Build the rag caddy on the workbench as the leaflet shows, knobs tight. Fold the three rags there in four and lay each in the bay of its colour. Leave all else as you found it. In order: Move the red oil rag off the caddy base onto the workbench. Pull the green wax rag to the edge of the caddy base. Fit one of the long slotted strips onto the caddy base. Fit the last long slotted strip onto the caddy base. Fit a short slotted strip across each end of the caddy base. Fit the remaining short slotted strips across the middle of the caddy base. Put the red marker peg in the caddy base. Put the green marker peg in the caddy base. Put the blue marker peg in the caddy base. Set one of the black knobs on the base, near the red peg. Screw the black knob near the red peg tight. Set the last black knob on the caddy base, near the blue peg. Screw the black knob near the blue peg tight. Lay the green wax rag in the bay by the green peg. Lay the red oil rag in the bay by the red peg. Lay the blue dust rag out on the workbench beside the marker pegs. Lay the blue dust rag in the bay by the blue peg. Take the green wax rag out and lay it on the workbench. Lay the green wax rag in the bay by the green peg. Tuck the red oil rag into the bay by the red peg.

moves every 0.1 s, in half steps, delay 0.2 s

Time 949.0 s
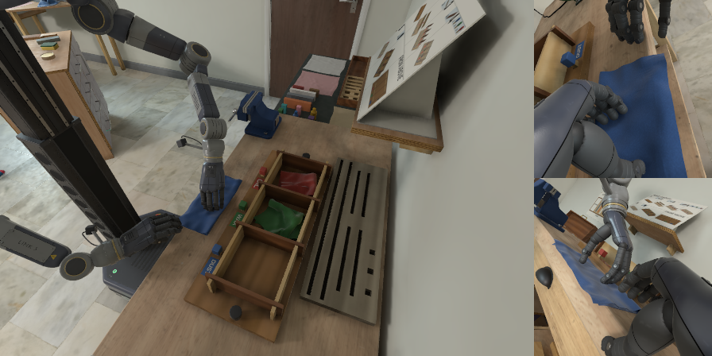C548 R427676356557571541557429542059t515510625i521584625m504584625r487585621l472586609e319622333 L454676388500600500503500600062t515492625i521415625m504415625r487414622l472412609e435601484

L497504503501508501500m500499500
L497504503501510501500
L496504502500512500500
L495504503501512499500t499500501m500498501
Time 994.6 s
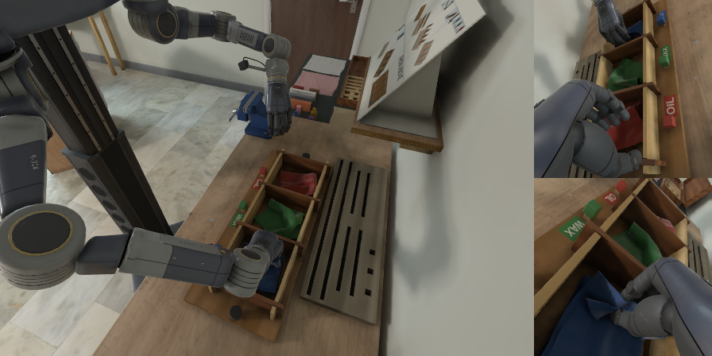C548 R497667331502600507531493595000t515541624i522555626m504553625r488554622l472555609e425581292 L505630426500600500494500600040t515481624i521426625m504425625r487425622l472423609e458582512

R495496493t500489500i500510500m500509500r500509500l500506500
R495496493t500496500i500504500m500504500l500505500
R494496495t500494500i500506500m500507500r500509500l501508500
R496494496t500497500m500504500r500505500l500506500
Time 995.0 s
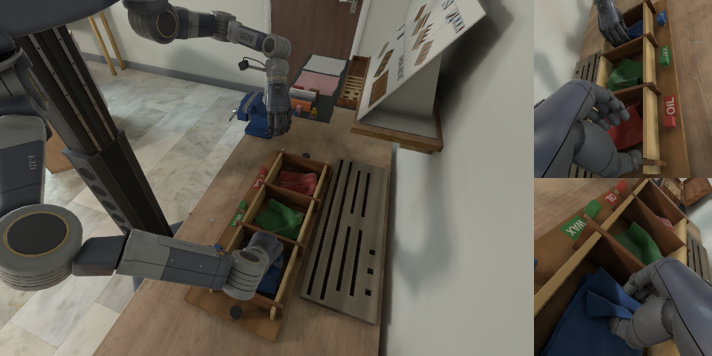C548 R497667330502600507531493595013t515532624i521561625m504560625r488559621l472561610e424581292 L505630426500600500494500600040t515481624i521426625m504425625r487425622l472423609e458582512

R497492497t500495500i500505500m500505500r500505500l500506500
R499488499t500496500r500503500l500504500
R499484501t500496500i500503500m500503500r500503500l500504500
R497480503t500497500i500503500m500503500r500503500l500503500
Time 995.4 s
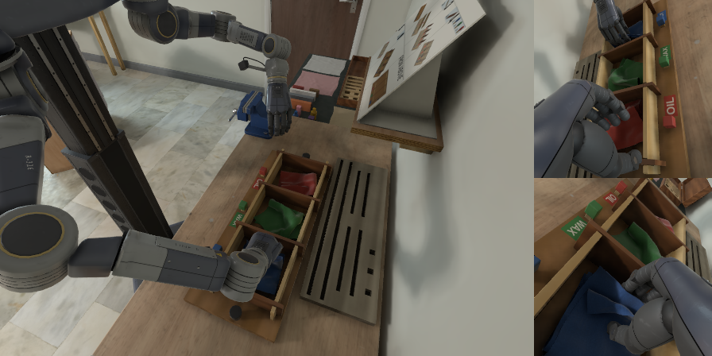C548 R496666329502600507531493595027t515526624i521568625m504568625r488569621l472570610e424580291 L505630426500600500494500600040t515481624i521426625m504425625r487425622l472423609e458582512

R497478503
R499478501t500498500i500502500m500502500r500502500l500502500
R497474500501500499500
R497468497504500498500t500498500i500502500m500502500r500502500l500502500
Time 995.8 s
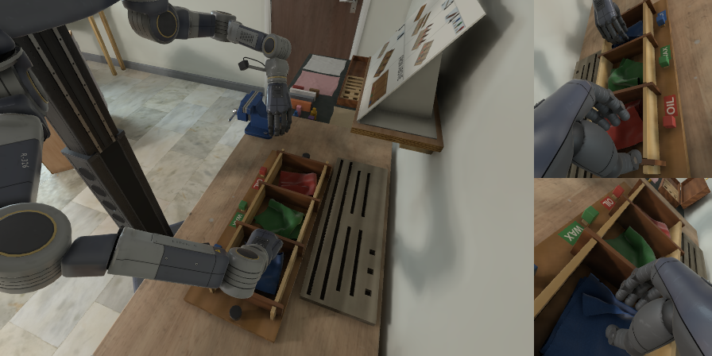C548 R496661329502600507531493595034t515523624i521571625m504571625r488572622l472574610e423577290 L505630426500600500494500600040t515481624i521426625m504425625r487425622l472423609e458582512

R497462495504500498500
R495460493504500498500t500498500i500502500m500502500r500502500l500502500
R494460492
R494464492
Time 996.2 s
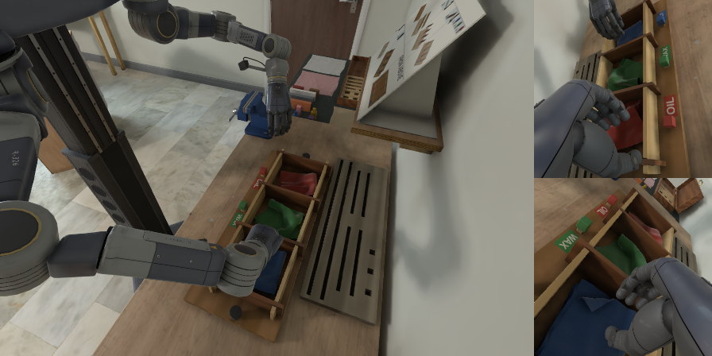C548 R496654329503600509531491595038t515521624i521573625m504573625r487574622l472576610e421573287 L505630426500600500494500600040t515481624i521426625m504425625r487425622l472423609e458582512

R496478496
hold
hold
hold
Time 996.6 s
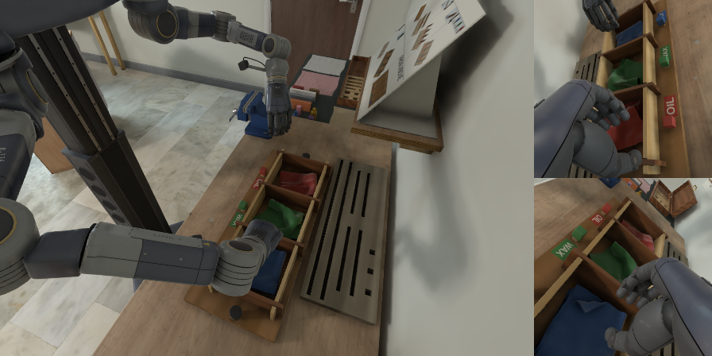C548 R496648327504599510531490595040t515520624i521574625m504574625r487575622l472577610e419570286 L505630426500600500494500600040t515481624i521426625m504425625r487425622l472423609e458582512

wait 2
R496498502503500500500t500498500i500501500m500502500r500502500l500502500
R497500503507500498500t500495500i500504500m500504500r500504500l500504500
R499500504508498497500
R499500507508498497500t500496500i500504500m500503500r500503500l500503500
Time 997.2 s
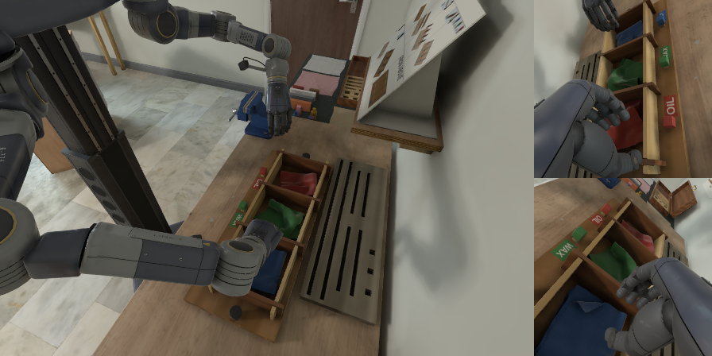C548 R496648328504599511530488594042t515519624i521575625m504576625r487576622l472578610e419571286 L505630426500600500494500600040t515481624i521426625m504425625r487425622l472423609e458582512

R498500509510498498500t500496500i500504500m500504500r500504500l500504500
R496500507511498497500
R498502509511498497500t501495500i500504500m500505500r500505500l500504500
R498502509511498497500m500503500
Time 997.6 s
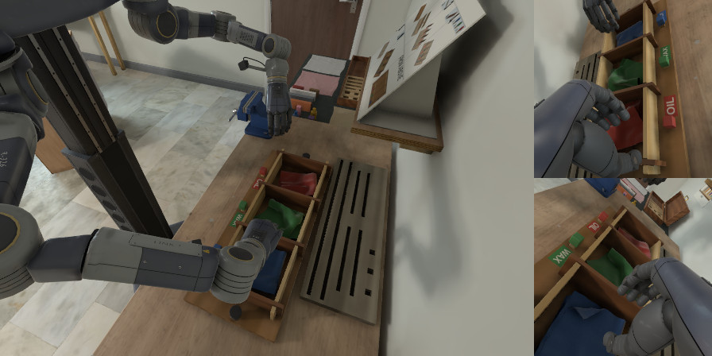C548 R496649329506598518529481594052t514513624i521581625m504581625r487581622l472583610e418575287 L505630426500600500494500600040t515481624i521426625m504425625r487425622l472423609e458582512

R498500509510498495500t500495500i500505500m500505500r500505500l500505499
R496500507508498497500t500497500i500503500m500503500r500503500l500503499
R496500507510498498500t500495500i500506500m500505500r500505500l500504499
R498502509511498497500t500497500i500503500m500503500r500503500l501500500
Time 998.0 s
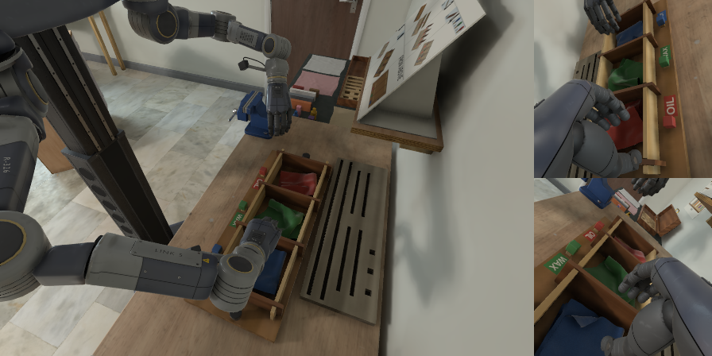C548 R496649331508596526527473592063t515508624i521585625m504586625r487586622l472588609e417579287 L505630426500600500494500600040t515481624i521426625m504425625r487425622l472423609e458582512

R498502509511498497500t500494500i500506500m500506500r500505500l501503499
R498502509511498497500t500497500i500503500m500503500r500503500l500503499
R498506509511498497500t500494500i500505500m500506500r500506500l500506498
R499510510511496497500t500497500i500503500m500503500r500503500
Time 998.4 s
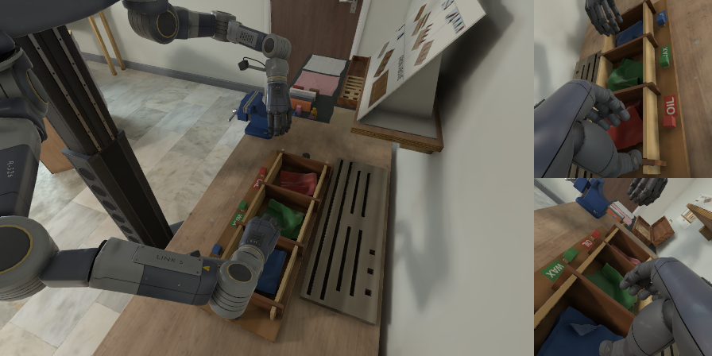C548 R496649333510593534525465590074t515503624i521591625m504591625r487592622l473592608e417583288 L505630426500600500494500600040t515481624i521426625m504425625r487425622l472423609e458582512

R499512510510496498500t500494500i500506500m500506500r500506500l500505498
R498512511510496498500t500497500i500503500m500503500r500503500l500503499
R498514511511496497500t500494500i500505500m500505500r500506500l500504498
R498514511511498497500t500496500r500503500
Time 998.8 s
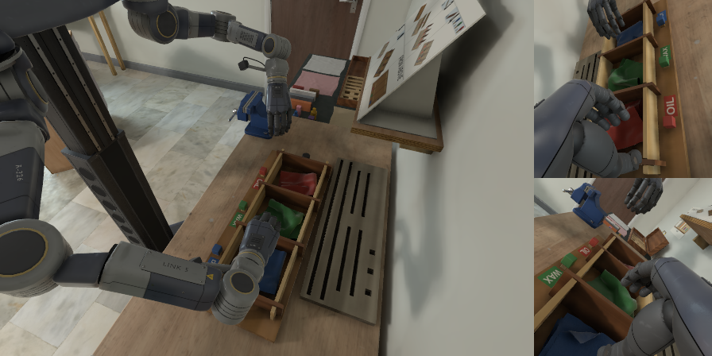C548 R496651335511591541522458588083t515498624i521596625m504596625r487596622l473597606e418587291 L505630426500600500494500600040t515481624i521426625m504425625r487425622l472423609e458582512

R498516511511498497500t500495500i500505500m500505500r500505500l500504498
R496516510510496498500m500504500
R498516509506498500500
R498516509503500500500
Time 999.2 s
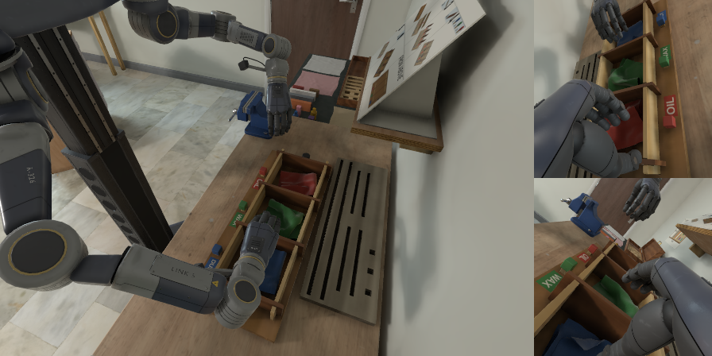C548 R496655338512586550518449584096t515491624i521603625m504602625r487603622l472602604e421593295 L505630426500600500494500600040t515481624i521426625m504425625r487425622l472423609e458582512

R496518507
R496516507
R495512512
R494508516
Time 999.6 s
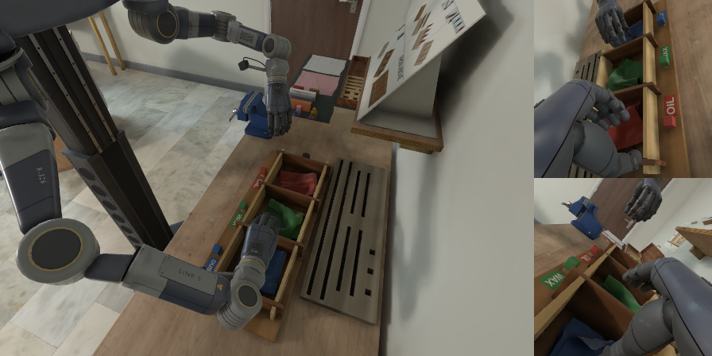C548 R496659340511585552518447583096t515490624i521604625m504604625r487604622l472603603e422595297 L505630426500600500494500600040t515481624i521426625m504425625r487425622l472423609e458582512

R494504519
R494500519
R493498520
R493498520
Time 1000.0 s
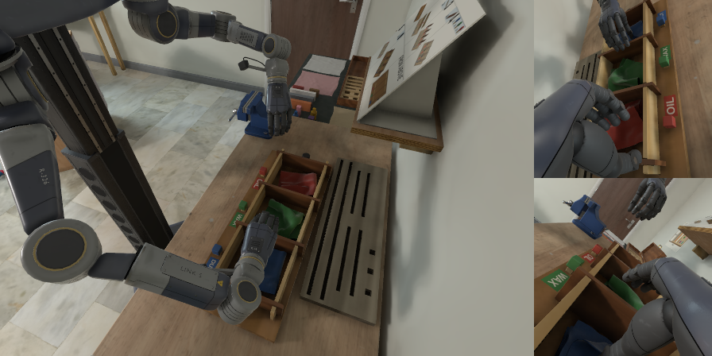C548 R495661344511585552518447583096t515490624i521604625m504604625r487604622l472603603e421596298 L505630426500600500494500600040t515481624i521426625m504425625r487425622l472423609e458582512

R493498520
R494498519
R494498519
R494498519
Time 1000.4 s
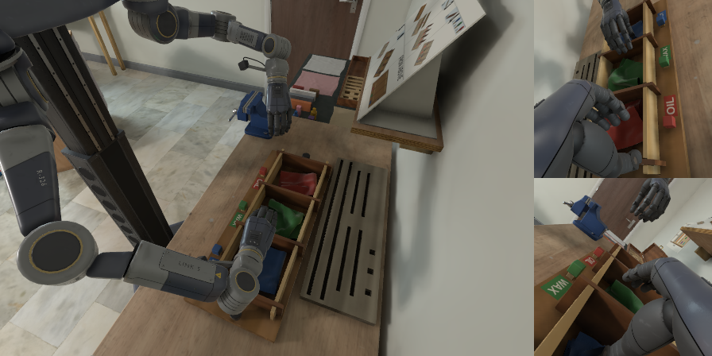C548 R495661348511585552518447583096t515490624i521604625m504604625r487604622l472603603e420597297 L505630426500600500494500600040t515481624i521426625m504425625r487425622l472423609e458582512

R493498520
R493496520
R494492513
R495484509
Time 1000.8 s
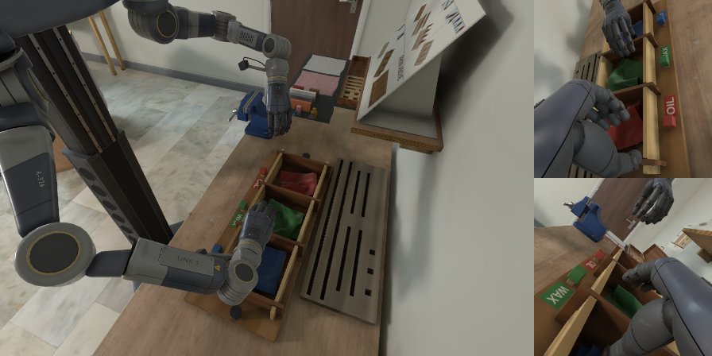C548 R494661353511585552518447583096t515490624i521604625m504604625r487604622l472603603e419597297 L505630426500600500494500600040t515481624i521426625m504425625r487425622l472423609e458582512

R497480503
R497480500
R496478499
R497478497497500500500t500501500i500499500m500499500r500499500e502480489
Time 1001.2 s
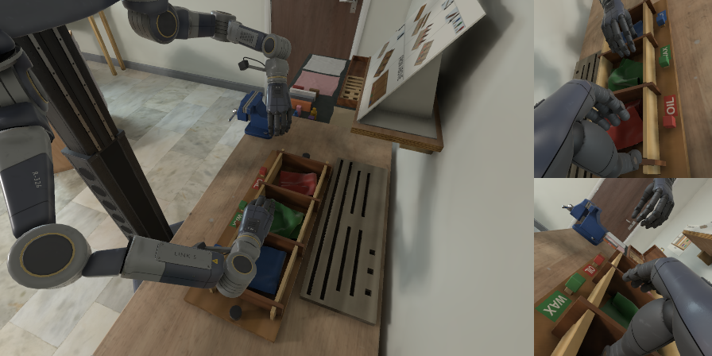C548 R493657354511585552518447583096t515490624i521604625m504604625r487604622l472603603e418596295 L505630426500600500494500600040t515481624i521426625m504425625r487425622l472423609e458582512

R500478497494500500500
R501478496493502502500t500501501i500499501m500498500r500499500l500499501
R501480496490502502500
R502480494487502502500t500502501i500498501m500498500r500498500l500498501
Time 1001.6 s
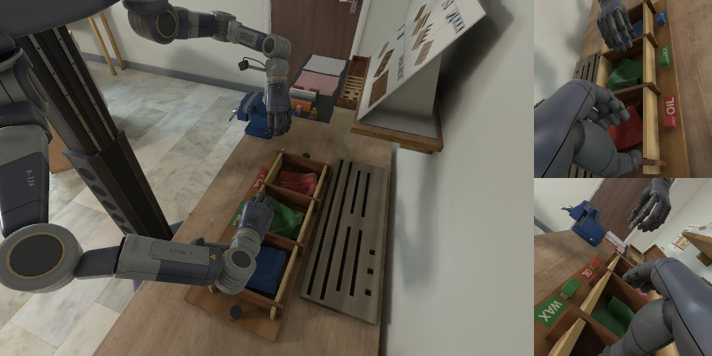C548 R493653354511586549518450584096t515491624i521603625m504603625r487603622l472603603e418591292 L505630426500600500494500600040t515481624i521426625m504425625r487425622l472423609e458582512

R502480494489502503500i500499500
R502480494490502502500t500502500i500499500m500498500r500498500
R503478497490504502500t500503501i500501500
R501478496489504503500t500509502i500497501m500497500r500498500l500499501
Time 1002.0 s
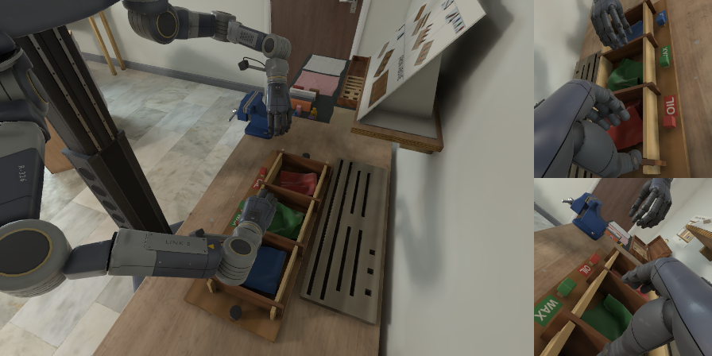C548 R494649352510590541521457588093t515493625i521601626m504601625r487602622l472600604e418585290 L505630426500600500494500600040t515481624i521426625m504425625r487425622l472423609e458582512

R502480494487502502500t500502500i500499500m500499500
R502482494489502501500t500506501i500496501m500498500
R500484497493502502500t500496499i500502499m500499500r500499500
R500488497496502502500t500504500i500498500m500497500
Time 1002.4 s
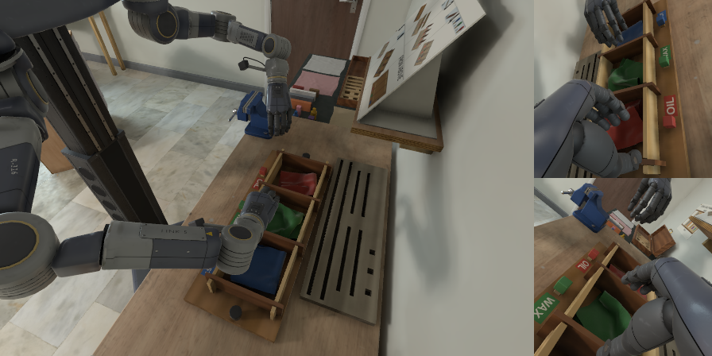C548 R495645351509594533524466591086t515498626i521599626m504599625r487600622l473599605e419578288 L505630426500600500494500600040t515481624i521426625m504425625r487425622l472423609e458582512

R500492500497500500500t500496499i500500499m501500500
Rt500502500i500499500m500499500
Rt500496499i500501499m500501500
Rm500501500
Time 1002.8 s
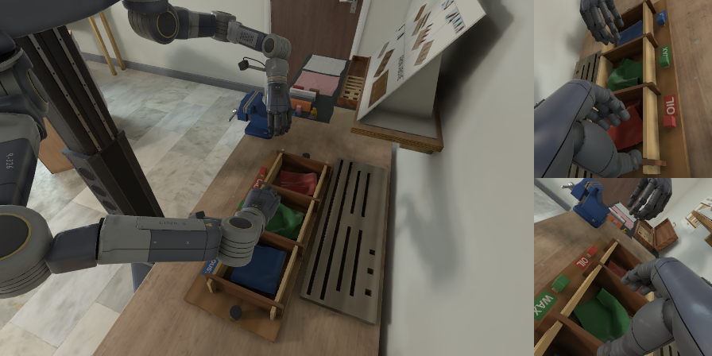C548 R496643350508595530525469592084t515498625i521597626m504597625r487599622l473598606e420576288 L505630426500600500494500600040t515481624i521426625m504425625r487425622l472423609e458582512

R497500497m500501500r500499500l499500500 L499500499t500501500i500499500
R495498493i500499500 L501502490500502500500
R492496491501502499500r500498500l500499500 L502504480500506500500t500502500i500498500m500499500r500499500l501499500
R492494485503504500500t500505501i500496501m500499500 L504504471500508500500t500501500i500499500
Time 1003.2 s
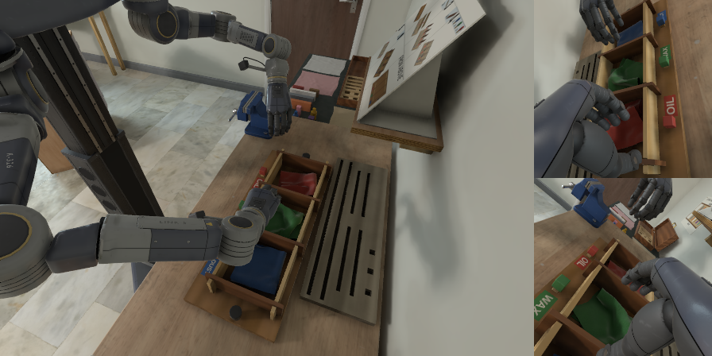C548 R496643350508595530525469592087t515496625i521598625m504598625r487598622l472597606e420576287 L505630426500600500494500600040t515481624i521425625m504425625r487425622l472423609e459582512

R490494481503506500500t500503500i500498500m500497500r500498500 L505506464500508500500t500502500i500498500m500498500r500498500l500498500
R489492479503506500500t500505501i500497501m500498500l499502499 L505508461500510500500
R489492479503504500500t500500499i500499500m500497500r500498500l499502499 L506508463499510499500t500502500i500498500m500498500r500498500l500498500
R489492479504504498500t500501500i500498500m500499500r500498500 L506508463499510499500
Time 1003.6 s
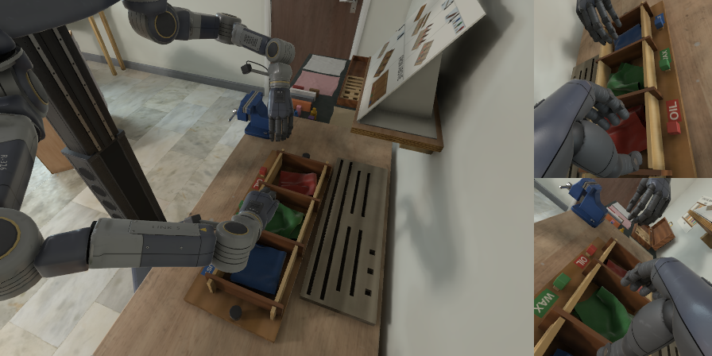C548 R494642346510595531528467590081t515499625i521595626m504596625r487596622l473593608e416576285 L507632419499600500500500600044t515483624i521424625m504424625r487423622l472421609e465584507

R489492479503506497500t500507500i500496500m500498500r500497500l499502500 L506508463501510499500t500502500i500498500m500498500r500498500l500498500e535498470
R490494481501506499500t500501500i500501500m500499500 L506508463501510499500i500499500e535496467
R489494479503506500500t500506500i500498500m500497500r500498500l499500500 L506508463500510500500t500502500i500498500m500498500r500498500l500498500e532498467
R488494481503504500500t500499499i500499499l500499500 L506510463499510499500i500499500
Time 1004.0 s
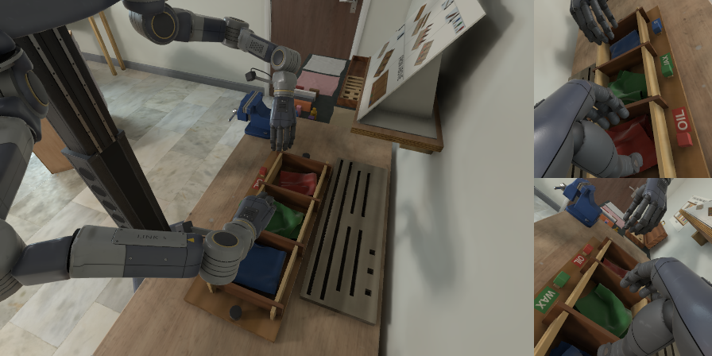C548 R493640342512594533531465589074t515504625i521592626m504594625r487593622l472593608e411576284 L509634411500600501508499600048t515485624i521422625m504422625r487421622l472419609e472584500

R489494482501504499500t500503500i500499500m500499500r500498500l501498501 L505510464499510499500t500502500i500498500
R491494484503506497500t500498500i500499500m500498500 L505510464500510500500i500499500l500499500
R491496484504506498500t500501500i500498500m500497500r500497500l500498501 L504510463500508500500i500499500m500499500r500499500
R489498485503504500500t500504500i500497500m500499500r500498500 L504510463499508499500l500499500
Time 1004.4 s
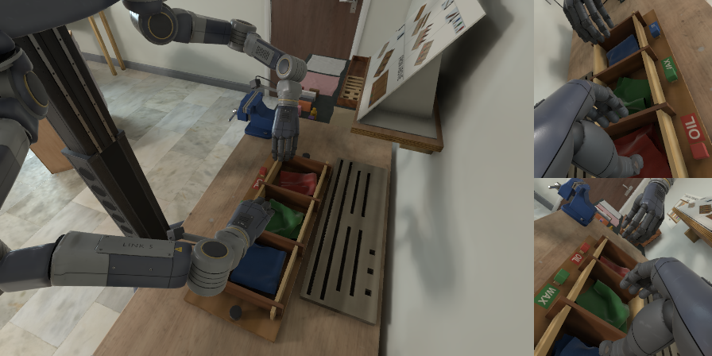C548 R491639338514593534534463587071t515505625i521591626m504592625r488591622l472593608e406576282 L511636403500600500515500599051t515486624i521420625m504420625r487420622l472418609e478585493

R489500485503504500500t500501500m500497500r500498500l500498501 L505512464499508499500t500501500i500499500m500498500r500498500l500499500
R488500487503506500500t500504500i500497500 L505514464500506500500
R489500488501506499500t500500499i500498500m500497500r500498500l500498500 L502514464500506500500t500502500i500499500l500499500
R488500489501506499500t500505500i500498500m500499500l500499500 L502512464500506500500i500499500e519498463
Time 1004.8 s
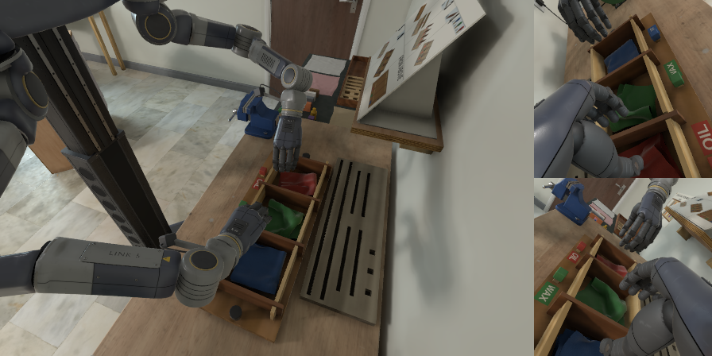C548 R489639334516592536537461584067t515507625i521588626m504589625r488589622l472590609e402577281 L512639394500600500521500598053t514487624i521419625m504419625r487418622l472416609e483586485

R488500489501506499500t499500500m500498500r500497500l500499500 L502512464500506500500i500498500m500499500r500499500l500499500
R489500488503504500500t500499500i500499500r500498500 L502514464499506499500
R489502488503504500500t500499500i500498500m500497500r500498500l500498500 L502514464499506499500t501501500m500499500r500499500l500499500
R491502489503506497500t500505500m500499500 L502514464500508500500
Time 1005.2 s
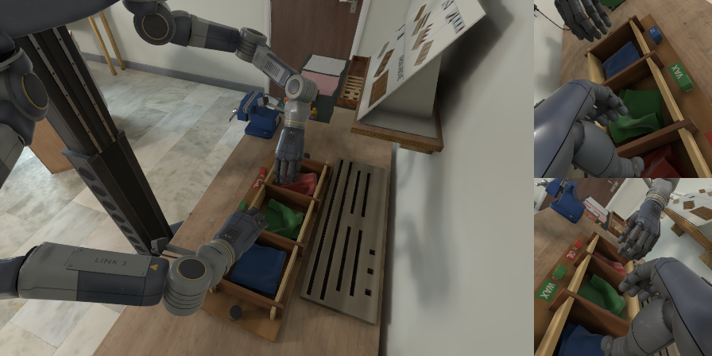C548 R487639331518591536540459582062t515510624i521586626m504586625r488586622l472588609e398578281 L513642386499600500526500597056t514489624i521417625m504418625r487417622l472415609e486587477

R491500489503506497500t500502500i500498500m500498500r500498500l500498500 L502512464500508500500t500501500i500499500m500499500r500499500l501499500
R489500488503504500500t500505500i500497500m500498500 L502512464500506497500t500501500
R488500489503504500500t500499500i500498500r500498500l500499500 L502512467500506497500t500501500m500499500r500499500
R491500492501504499500t500499500 L501510474
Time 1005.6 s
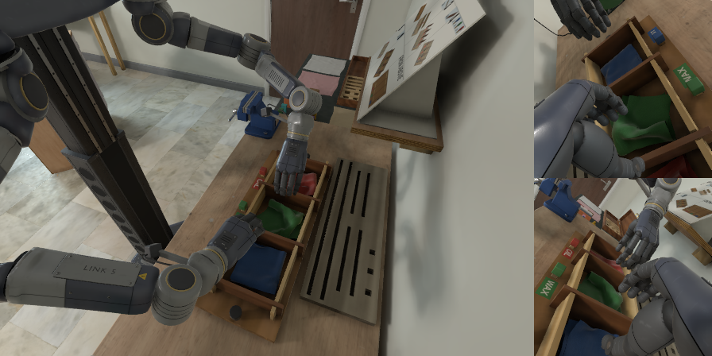C548 R485640328521590538543457579057t515512624i521584626m504584625r488584622l472586609e394579280 L514645378500600500531500595058t515490624i521416625m504417625r487416622l472414609e489588468

R493500496 L502506483500502500500
R496500499500502500500 L501502493
hold
hold
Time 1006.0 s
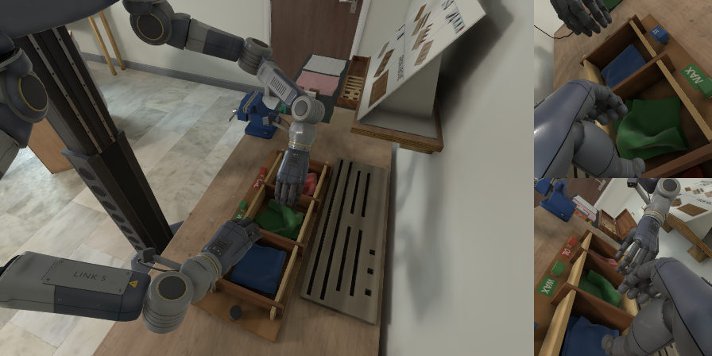C548 R484640326522590538544456578056t515511624i521582626m504583625r488583622l472585609e392580280 L515648373500600501534499594059t515490624i521416625m504416625r487416622l473413609e490588463

hold
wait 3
L499500504
hold
L497498503
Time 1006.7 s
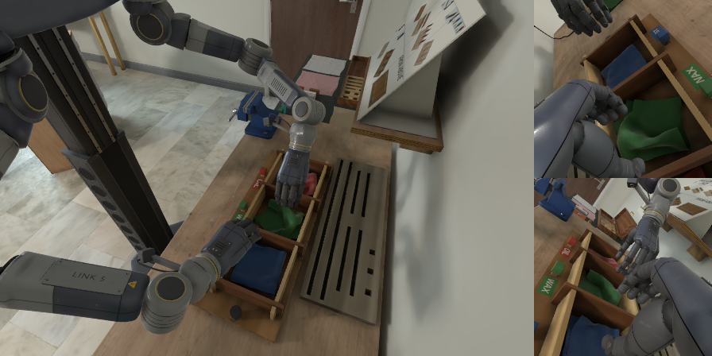C548 R484640326522590538545456578056t515511624i521582626m504583625r488583622l472585609e392580280 L515648373500600501534499594059t515490624i521416625m504416625r487416622l473413609e490589463

hold
L499500501500504500500e504494493
L500504497500506500500
L500506494500510500500t500499500l500501500
L498510493501514499500
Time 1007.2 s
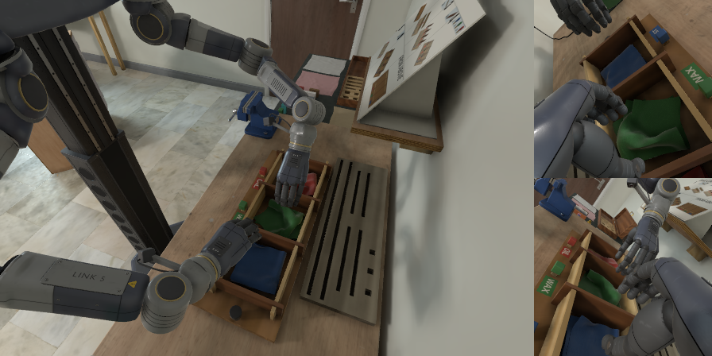C548 R484640326522590538545456578056t515511624i521582626m504583625r488583622l472585609e392580280 L515648373500600501535499594059t515490624i521416625m504416625r487416622l473413609e490588462

L500512492503516497500t500497500i500502500r500501500
L498512490501516499500t500492499i500504500m500502500
L500512492501516499500t500498500i500501500m500500501l500501500
L500514492503516497500t500502500m500501500r500501500
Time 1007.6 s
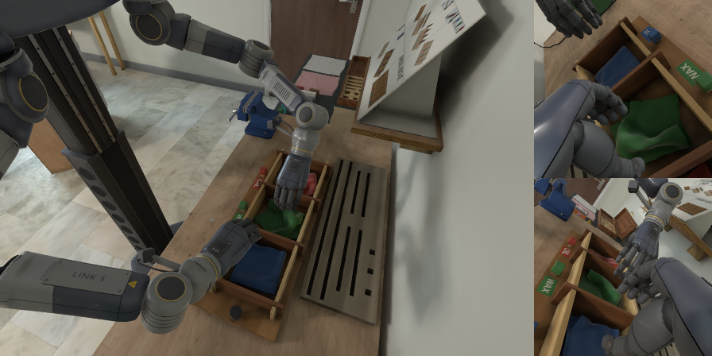C548 R484640326522590538545456578056t515511624i521582626m504583625r488583622l472585609e392580280 L515650371501600502545498589056t515488624i521417625m504416625r487416622l473415609e491588456

L500512492504518498500t500503500i500499500m500501500r500501500
L500512492503516500500r500501500
L498514493501514499500i500501500m500502500r500501500l500501500
L498516496501514499500
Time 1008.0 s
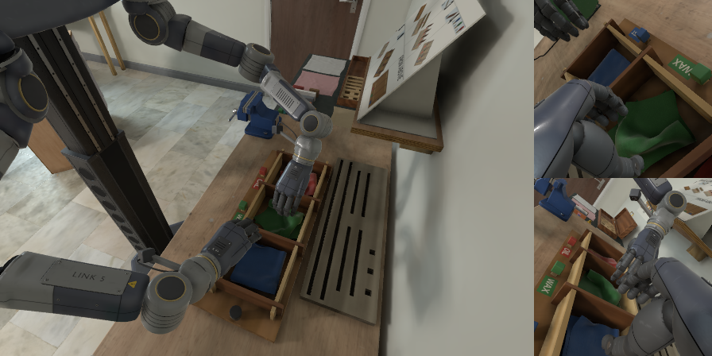C548 R484640326522590538545456578056t515511624i521582626m504583625r488583622l472585609e392580280 L516654368502600504556496583055t515488624i521418625m504418625r487417622l473416609e491588449

L498516496501510499500t500499500r500501500
L499516499501508499500i500501500
L497516500501506499500r500501500
L499518501501506499500
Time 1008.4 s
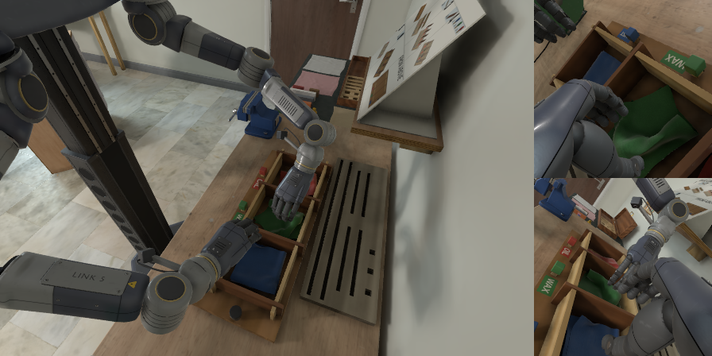C548 R484640326522590538545456578056t515511624i521582626m504583625r488583622l472585609e392580280 L516657367503600505563494577053t515487624i521419625m504419625r487418622l473417609e490589443

L499518501
L499516501499502499500
L497516500499502499500
L499518501
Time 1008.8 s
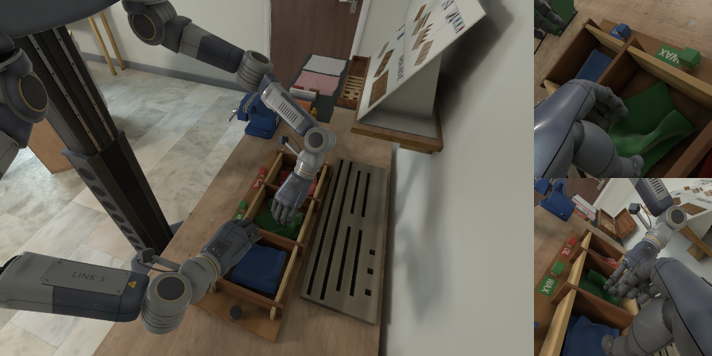C548 R484640326522590538545456578056t515511624i521582626m504583625r488583622l472585609e392580280 L516661366504600505566493575053t515487624i521419625m504419625r487419622l473417609e489590440

L499518501
L497516503
L497514503
L497510503e501496487
